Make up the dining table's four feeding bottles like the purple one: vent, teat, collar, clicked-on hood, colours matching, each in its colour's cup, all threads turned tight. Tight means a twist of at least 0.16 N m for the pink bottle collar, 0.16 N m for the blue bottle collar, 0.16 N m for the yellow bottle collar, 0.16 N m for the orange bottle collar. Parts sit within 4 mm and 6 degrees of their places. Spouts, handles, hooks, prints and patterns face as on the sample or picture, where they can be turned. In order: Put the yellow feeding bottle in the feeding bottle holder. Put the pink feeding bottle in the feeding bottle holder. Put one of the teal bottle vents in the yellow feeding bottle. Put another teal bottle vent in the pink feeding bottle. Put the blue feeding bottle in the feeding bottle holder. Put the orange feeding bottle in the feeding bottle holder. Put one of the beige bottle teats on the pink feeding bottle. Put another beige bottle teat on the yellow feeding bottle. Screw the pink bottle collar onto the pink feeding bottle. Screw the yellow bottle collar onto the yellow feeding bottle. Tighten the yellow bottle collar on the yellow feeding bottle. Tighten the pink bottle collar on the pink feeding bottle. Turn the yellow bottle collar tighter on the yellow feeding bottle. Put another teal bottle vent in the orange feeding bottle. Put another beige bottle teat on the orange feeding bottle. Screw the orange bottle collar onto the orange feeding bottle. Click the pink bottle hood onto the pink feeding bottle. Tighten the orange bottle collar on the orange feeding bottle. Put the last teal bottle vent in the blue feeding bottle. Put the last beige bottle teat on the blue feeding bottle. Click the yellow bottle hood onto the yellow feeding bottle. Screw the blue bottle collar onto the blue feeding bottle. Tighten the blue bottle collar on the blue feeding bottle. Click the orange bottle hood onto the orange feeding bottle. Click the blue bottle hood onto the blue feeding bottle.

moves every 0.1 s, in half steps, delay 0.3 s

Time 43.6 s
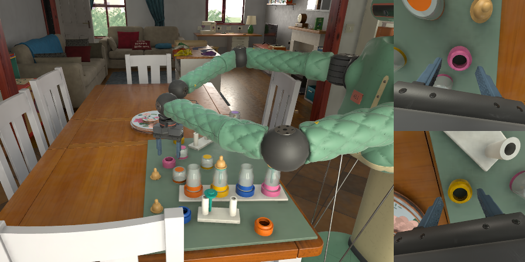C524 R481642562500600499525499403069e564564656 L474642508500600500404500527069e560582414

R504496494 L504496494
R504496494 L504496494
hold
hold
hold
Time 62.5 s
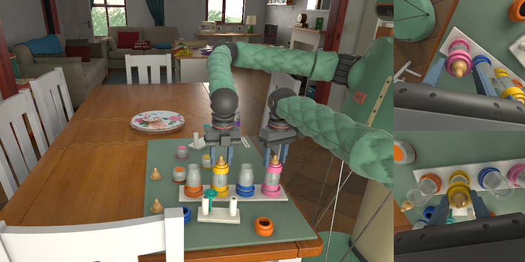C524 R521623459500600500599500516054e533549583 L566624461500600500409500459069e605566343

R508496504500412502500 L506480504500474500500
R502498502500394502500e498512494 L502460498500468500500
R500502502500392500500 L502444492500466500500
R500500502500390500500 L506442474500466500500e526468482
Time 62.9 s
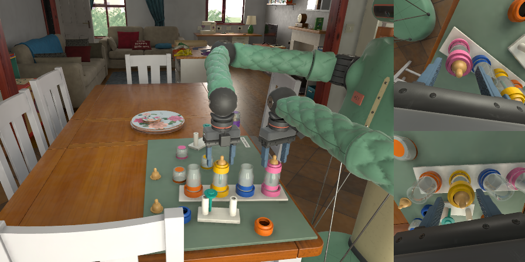C524 R521622459501600500598499522066e533549584 L566622461500600500409500458069e605564342

R502500502500390500500 L510452454500466500500e546472468
R502498502500390500500 L514468424500466500500
R502498502498392500500 L518484404498468500500
R502500500498390500500 L520492392498468500500
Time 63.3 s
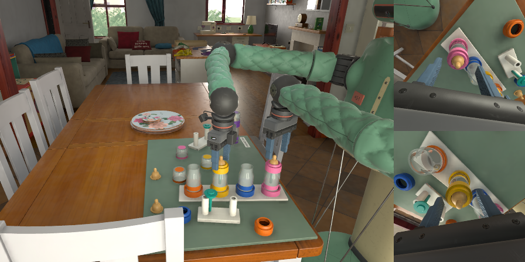C524 R521622460500600500545500590066e533551584 L567611458500600500424500435069e609559340

R502500502500388500500 L518492394500466500500
R502500504500388500500e498512492 L518494406500466500500e598504458
R500498504500398500500 L516496424500466498500
R500498504498436500500 L510496452498466500500
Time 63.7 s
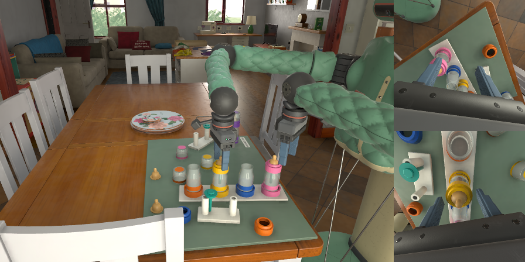C524 R521622460500600500475500597066e533553585 L570607442500600500440500420069e628557328

R500500502498476500500 L504496472498470500500
L502496490500482500500
R502498502 L502498498500492500500
hold
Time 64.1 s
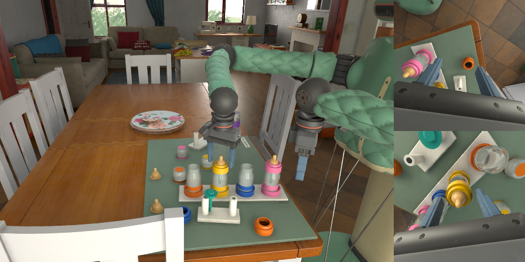C524 R521622460500600500415500552066e533554585 L573606422500600501462501407069e647558320

hold
R502498502500500500469
R502498500
hold
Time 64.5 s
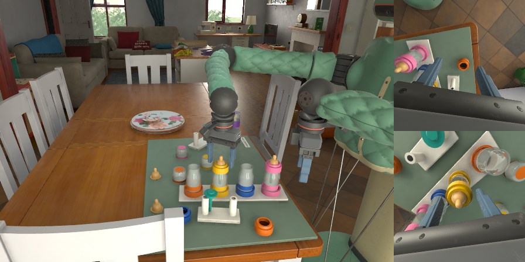C524 R521622459500600500412500548066e533554585 L573606420500600500473500404069e649558320

hold
hold
R502502502
R502520502
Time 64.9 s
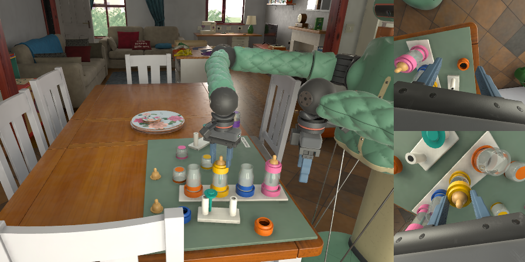C524 R521622459500600500412500548044e533554585 L573606420500600500473500404069e649558320

R502538502500508502500
R502542504502546500500
R500544502500588498500
R500544502500612498500e498520492
R500546502500616500500
R500548504500616500500 L498498502
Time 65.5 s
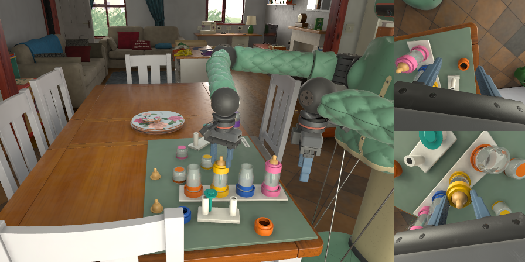C524 R522623459499600500419499558043e533554584 L574605420500600500473500404069e648558320

R500550504500618500500
R500550504500616500500
R502550504500618500500
R502552504500618500500e498520496
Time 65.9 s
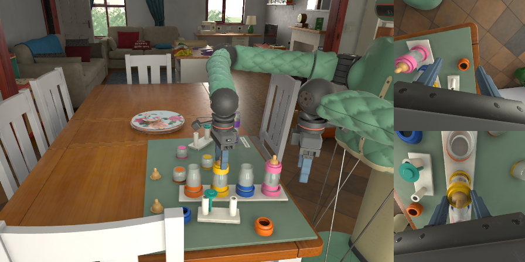C524 R522623459500600500486500599043e533553584 L573606420500600500473500404069e648558320

R502552504498618500500
R500498502500476500500 L500498502
hold
hold
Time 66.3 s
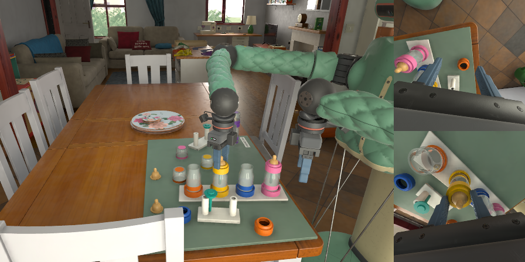C524 R522623459500600500563500578043e533553584 L573606420500600500473500404069e648558320

hold
R506500502
hold
hold
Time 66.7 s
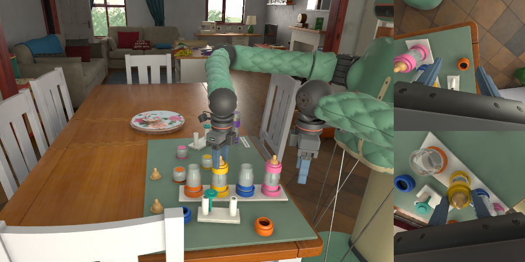C524 R521622459501600502555498584043e533552583 L572607420500600500473500404069e648559320

R504512502496500500500
R508524504496504500500
R508532502496516500500
R506536502498534498500
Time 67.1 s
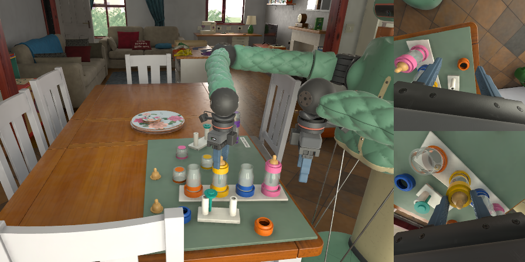C524 R521622459500600501554499584043e533552584 L573606420500600500473500404069e648558320

R504540500498554496500
R504540500498568496500
R502540500496562498500
R502540500496548500500
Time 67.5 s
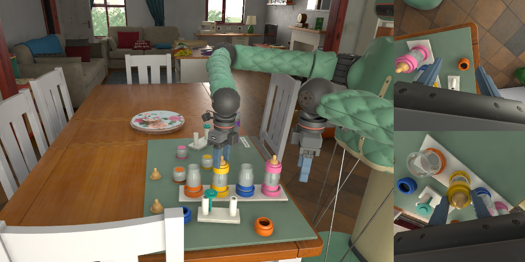C524 R522623460498600500564501577043e533552585 L573606420500600500473500404069e648558320

R502540500496536500500
R502540500496528500500
R502540500496524500500
R502540500496520502500
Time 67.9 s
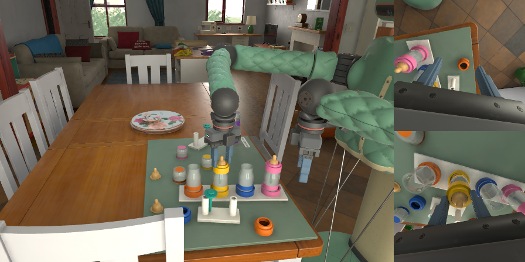C524 R522623460500600500589500546043e533553584 L573606420500600500473500404069e648558320

R502540500498514502500
hold
hold
hold
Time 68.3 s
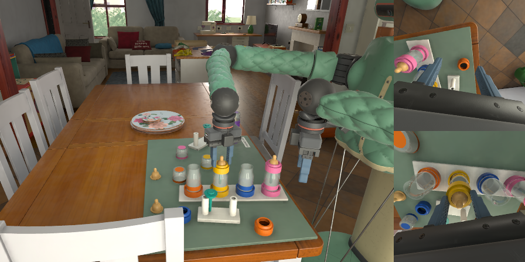C524 R522623459500600500594500535043e533553584 L573606420500600500473500404069e648558320

R502520502496504502526
R502504502 L498498502
R504500502 L488496504500492500500
R506498502498498502500 L476496510500486500486
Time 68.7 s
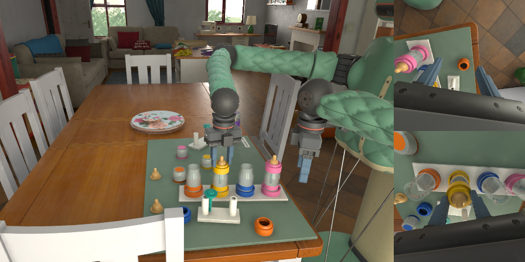C524 R522623459500600500595500531043e533553584 L573606420500600500473500404069e648558320

R504492504498488502500 L454502516500484500500
R502482504498476502500 L430512520500482500500
R500462504498470500500 L414524522498482500500
R498444504500468500477 L408534520498482502500e422514534
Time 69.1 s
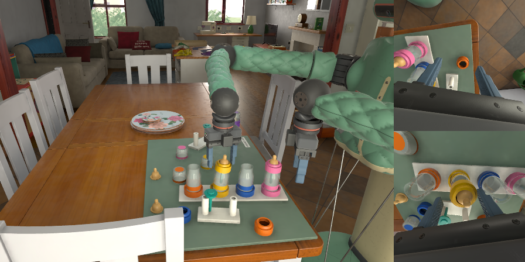C524 R522623459500600500595500531069e533553585 L570606420500600501478501402061e646558321

R488440508500468500500 L408536520500482502500e424512538
R472450516500470502500e502486504 L412534520500484502500e430514540
R444474528500470500500e502500510 L410536522500484502500e424520540
R420496538500468500500 L406534522500482502500
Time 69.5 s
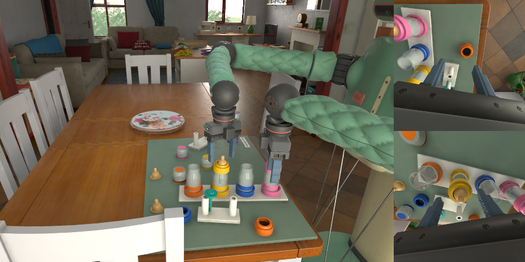C524 R522616460500600499587501550069e533549586 L552611424501600500492500400055e631560327

R410528542500468500500 L406538520500482502500
R410542540500470502500 L410536520500482500500
R416550540500470502500 L426530516500482500500
R418552540500468502500 L440522514500482502500
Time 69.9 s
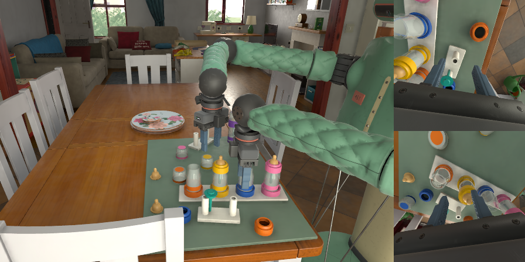C524 R510610465500600499573501568046e534548590 L532619428500600500504500400055e616562335

R420554538500470502500 L462512508498484504500
R420552536500470502500 L480506506498484502500
R416556538500468502500
R420554536500468502500
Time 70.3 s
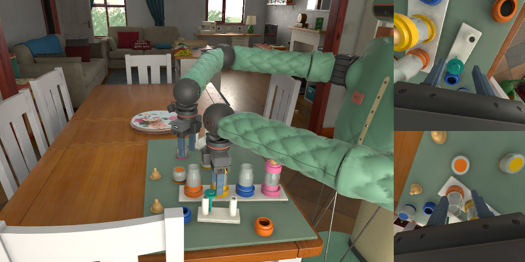C524 R491621473500600499555501584046e534555593 L515626432501600501518500402055e605566343

R430546532500470502500
R444536526500470502500
R462522518500470502500
R480512512500472502500
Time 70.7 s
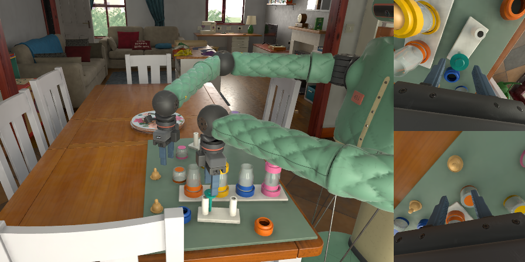C524 R475631480500600499537501593046e534562592 L512627432500600500525500403055e603567344

R492502506498482502500
hold
hold
R502498502500500500500
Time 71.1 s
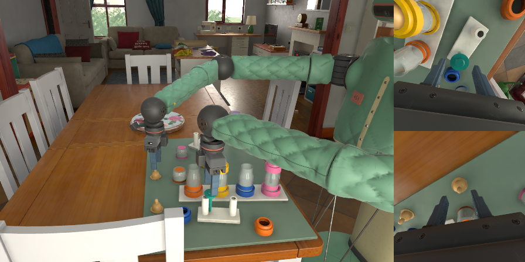C524 R464639485500600499513501599046e533566591 L512627432500600500525500403055e603567344

hold
hold
hold
R502496500
L502496502
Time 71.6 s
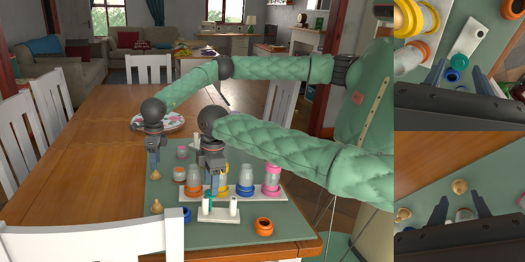C524 R463639485499600499510501600046e533566591 L512627432500600500525500403055e603567344

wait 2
L502506502
L502516502
L502520502e488510510
Re498504480 L500516502
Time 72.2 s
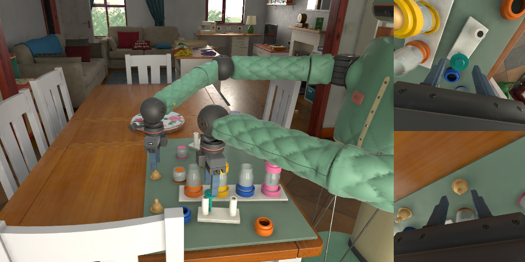C524 R463639484499600499510501600046e533566591 L512627432500600500525500403055e603567344

L500510502e492514508
L502502502e492516506
hold
R502498502 L500498502
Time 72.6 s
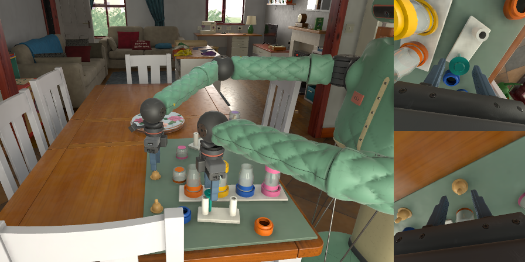C524 R463639484499600499510501600046e533566591 L512632432500600500525500403055e603567344

hold
L502498502500500500483
hold
L502496502
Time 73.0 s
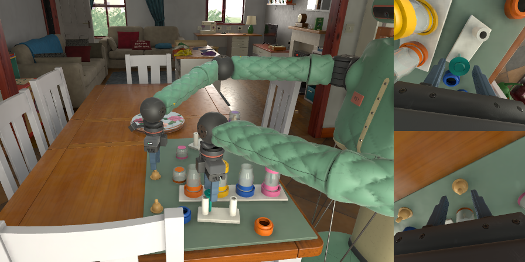C524 R463639484499600499510502600046e533566591 L512633432500600500525500403055e603568344

hold
L502496502500496500500
L502492502500486500500
L502482502500474500500
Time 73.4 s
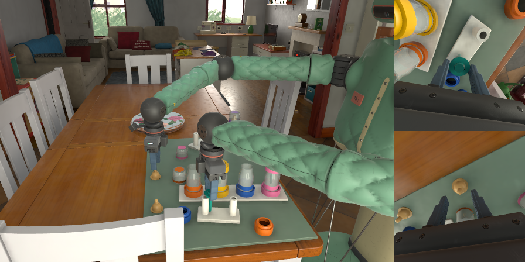C524 R463639484499600499510501600046e533566591 L512633432500600500525500403040e603568344

L502460504500468500500
L502440504500466500500
L500416506500466500500
L496406512500468500500
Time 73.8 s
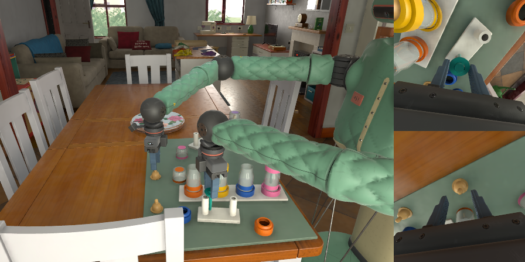C524 R463639484499600499510501600046e533566591 L512631432500600500535500406039e603568344

L486418534500468500500e464464532
L472434560500466500500e446468550
Re496506482 L464454580500468500500e432486564
L458466590498466500500e426496574
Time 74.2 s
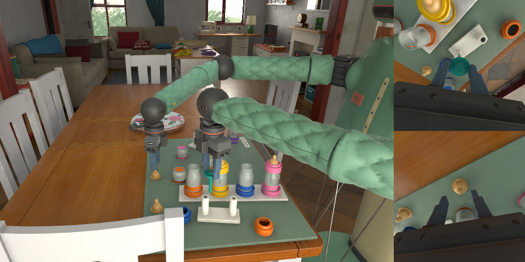C524 R463639484499600499510501600046e533566591 L512616433500600500557500418039e603562345

L462484582500468500500e436496568
L470502566500468500500
L482506542500468502500
L490502526500470502500
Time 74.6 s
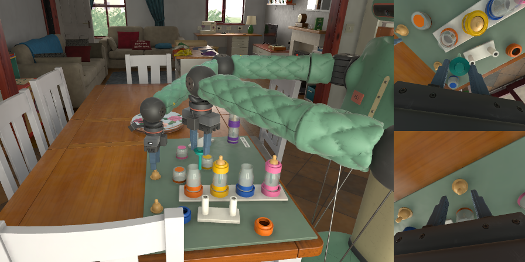C524 R463639484499600498510502600046e533565591 L504605448500600500576500434039e591556356

L498500512500480502500
hold
hold
hold
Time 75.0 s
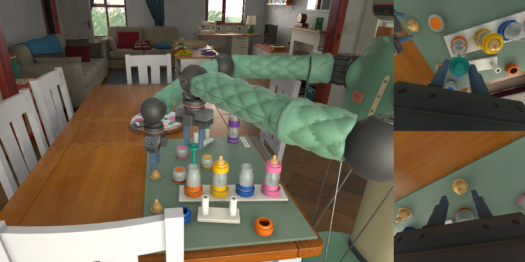C524 R463639484499600498510502600046e533565591 L499606459500600500590500456039e584555364

hold
hold
L502496498
hold
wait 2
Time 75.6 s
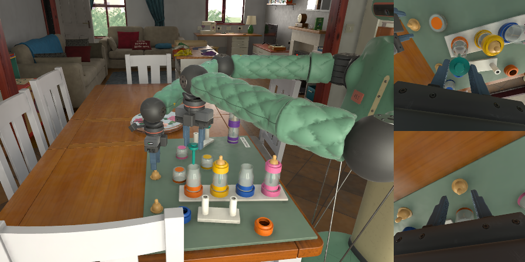C524 R463639485499600498510502600046e533565591 L499606459500600500590500457039e584555365

L502516502
L502536504
L504546502
R502500500 L502544502
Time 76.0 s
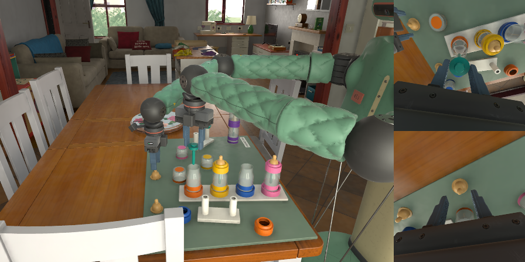C524 R463639484499600498510502600046e533565591 L499606459500600500590500457039e584555364

R500512502 L502542500
R498526502502500500500 L502536502
R500534502 L502528502
R500534500 L502524502
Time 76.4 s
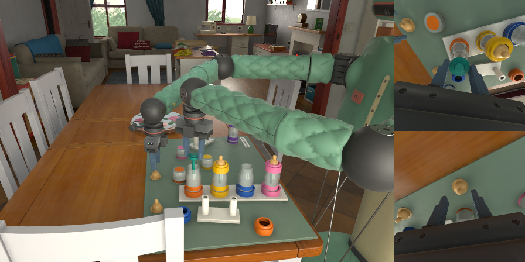C524 R463639484499600498510502600046e533565591 L499615459500600500590500457039e584560364

R502530502 L502518500
R502524500 L502510500
R502514500 L502504500
R502506500
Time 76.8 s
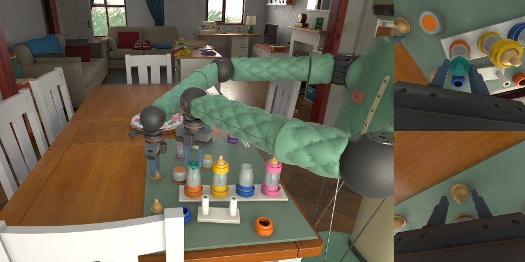C524 R463647485500600499510501600046e533568589 L499623459500600500590500457039e583563364

R502502502
L502498502
R502496502500500500478 L502498502500500500516
R502496500
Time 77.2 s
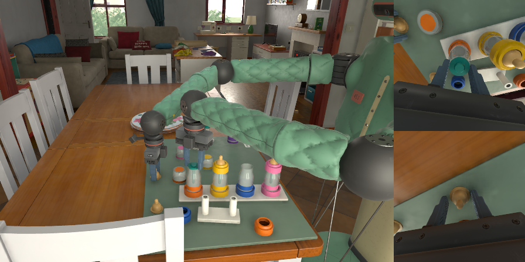C524 R463651485500600499510501600046e533571589 L499625459500600500590500457039e584565364

hold
hold
hold
hold
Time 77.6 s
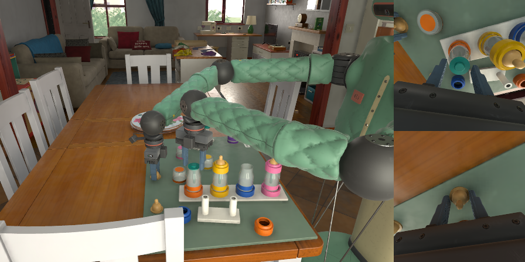C524 R463651485500600499510501600029e533571589 L499625459500600500590500457055e584565364

R502496502500498500500 L502494502500498500500
R504492502500486500500 L502490500500486500500
R506484500500472500500 L504480500500474500500
R512466494500466500500 L508460496500468500500
R520450486500466500500 L514440492500468500514
R538436476500466502500 L526432482500468500500e512472488
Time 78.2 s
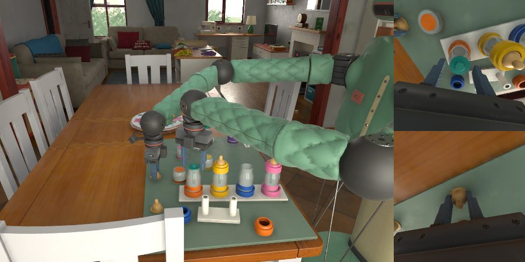C524 R463651485500600499508501600028e533571589 L499624459500600500591500458055e584564364

R554428466500464500500e496478482 L540438472500468500500
R562424460500464500500 L560464454500468500500
R562420456500466500500 L576488440500466500500
R564432458500466498500 L582524434500468498500
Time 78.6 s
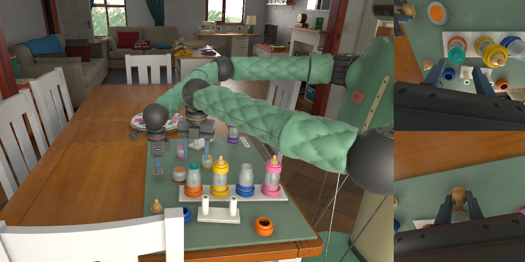C524 R467642482499600499480501598028e533567590 L502614457500600500599500484057e586559361

R562430456500466498500 L580538434500468498500
R566444456500466500500 L576548440500468498500
R570462456500466500500 L576550442500468500500
R566482460500464500500 L578552442500468500500
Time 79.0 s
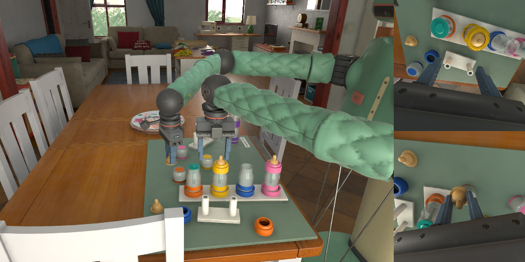C524 R480626473499600499455500589028e533558588 L517611445500600500600500508069e599557348

R556494464500464500500 L578554442500466500500
R538502476500466500500 L572558444500466500500
R520500490500470500500 L568562448500468498500
R508500498500480498500 L556562458500468498500e556526472
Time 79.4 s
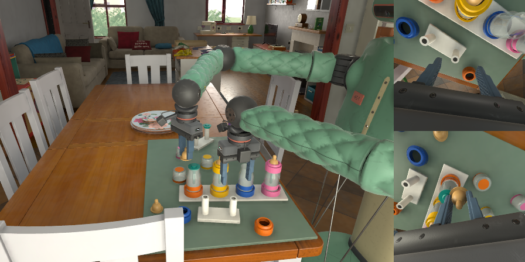C524 R493618464499600499436500577028e533554584 L531621433500600500596500529069e615563335

L544556468498468498500e538518482
L528536482498468500500
L516518490500470500500
R502494502498500502500 L508504496500482500500
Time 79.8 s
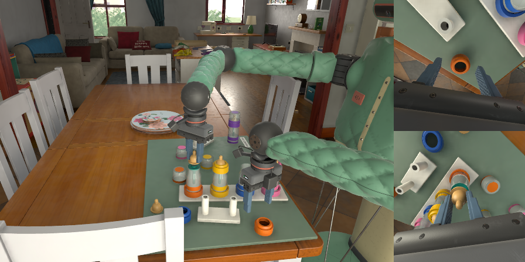C524 R500618459500600500419500559028e533555582 L547636420500600501584500554069e631569327

hold
R502496502500500500500
hold
R502498502
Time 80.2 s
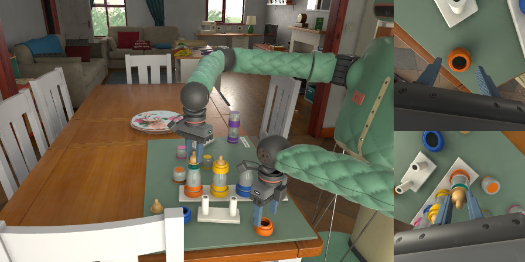C524 R499618459500600499419500558028e532555582 L551642416500600500571500570069e636571325

hold
L500496504
R502498504
L502496504
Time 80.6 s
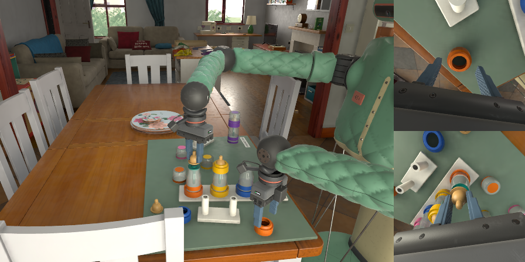C524 R500618459500600499419500558028e532555582 L551642416500600500571500570069e636571325

hold
hold
hold
R502506502 L500512502
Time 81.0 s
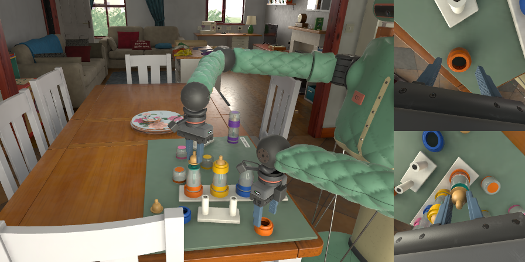C524 R500619459500600499419500558028e533555582 L551642417500600500571500570069e636571325

R500514502 L500526500
R500516502 L502532500
R500512502 L502528502
R502506502 L502520502
L502512502
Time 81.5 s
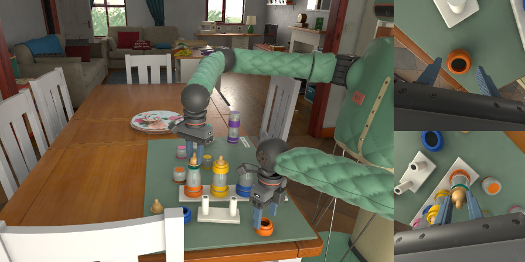C524 R500620459500600500419500558028e532556582 L551645417500600500571500570069e635572325

R502498504
hold
R502498502500500500518 L500496502500500500475
hold
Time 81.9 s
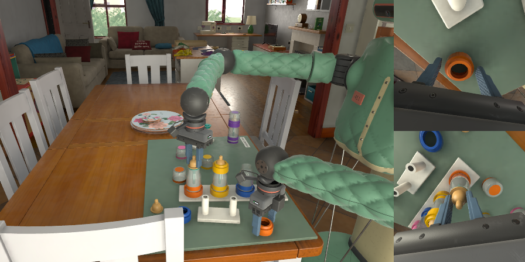C524 R499623459500600500419500558028e532557582 L551650417500600500571500570069e635574325

hold
hold
hold
hold
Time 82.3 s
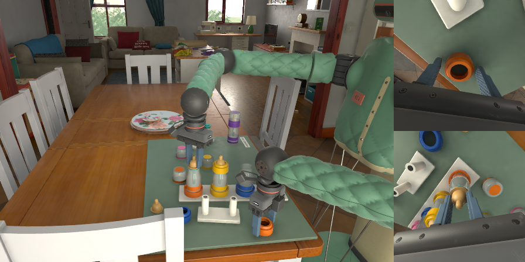C524 R499623459500600500419500558032e532557582 L551650417500600500571500570063e635575325

R502496502500498500500 L502496502500496500500
R502490502500484500500 L500492502500484500500
R502480502500470502500 L498484504500470500500
R502458504500464502500 L494464510500462502500
R500440508500462500521 L486444516500460502500e476482510
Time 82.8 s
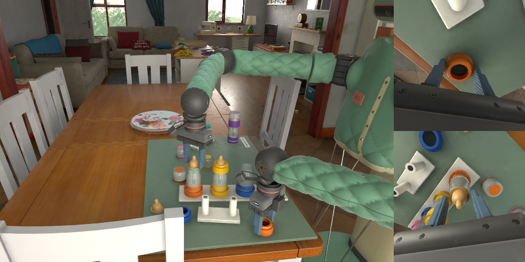C524 R499623459500600500418500558046e532557582 L551650417500600500571500571053e635575325

R498438522500462500500 L472426526500460500500
R494452540500464500500 L458418536500462498500
R488478570500464500500e506500546 L450416544498462498500
R484504592500464500500e510510566 L446420548498462500500
